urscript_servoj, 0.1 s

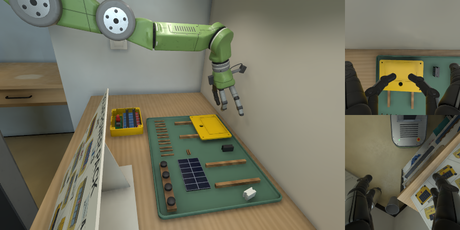R joints -20 -44 89 73 105 165 34, 378 -90 1006, 0 0 -100, 0 100 0, 126, tips 18 -74 147, 18 74 147, -18 74 147, -18 -74 147. L joints 52 45 23 21 153 84 -117, 484 737 929, 15 28 -95, 76 -65 -7, 126, tips 18 99 131, 18 -104 128, -18 -22 146, -18 21 146. Torso joints 774. Base. Camera 726 86 1237, -53 69 -49, 78 63 5
servoj([-0.3422, -0.7618, 1.5479, 1.2792, 1.8294, 2.8793, 0.6005]) # right
rq_move(0) # right
set_thumb([0.018, -0.074, 0.147]) # right
set_index([0.018, 0.074, 0.147]) # right
set_middle([-0.018, 0.074, 0.147]) # right
set_ring([-0.018, -0.074, 0.147]) # right
servoj([0.9105, 0.7868, 0.3975, 0.3693, 2.6680, 1.4637, -2.0431]) # left
rq_move(0) # left
set_thumb([0.018, 0.099, 0.131]) # left
set_index([0.018, -0.104, 0.128]) # left
set_middle([-0.018, -0.022, 0.146]) # left
set_ring([-0.018, 0.021, 0.146]) # left
set_torso([0.774])
set_base([0.000, 0.000, 0.0000])

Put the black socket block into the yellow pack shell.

servoj([-0.3399, -0.7583, 1.5464, 1.2763, 1.8309, 2.8786, 0.5992]) # right
servoj([0.9089, 0.7890, 0.3951, 0.3683, 2.6670, 1.4626, -2.0409]) # left
set_ring([-0.018, 0.022, 0.145]) # left
set_base([0.002, -0.001, -0.0001])
